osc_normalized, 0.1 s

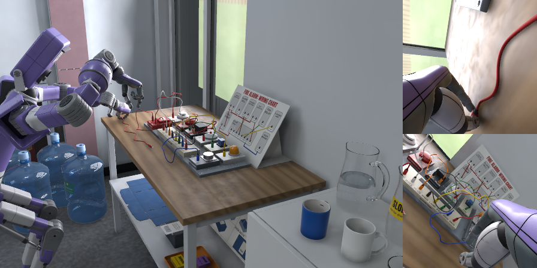R 516 -283 1067, 0 -25 -97, 100 -1 0, 6, tips 15 32 124, 16 63 126, 6 43 74, -10 41 66. L 618 314 814, 1 67 -74, -100 1 0, 2, tips 15 -35 124, 16 -60 126, 6 -44 66, -10 -42 59. Base. Camera 50 -1828 1552, 42 83 -36, 89 -45 1

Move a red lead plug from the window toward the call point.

[0.000, 0.000, 0.000, 0.000, 0.000, 0.000, 0.86, 0.000, 0.000, 0.000, 0.000, 0.000, 0.000, 0.000, 0.000, 0.000, 0.000, 0.000, 0.000, 0.000, 0.000, 0.000, 0.000, 0.000, 0.000, 0.89, 0.000, 0.009, 0.000, 0.001, -0.012, 0.000, 0.000, 0.000, 0.000, 0.000, 0.000, 0.000, 0.000, 0.000, 0.000]
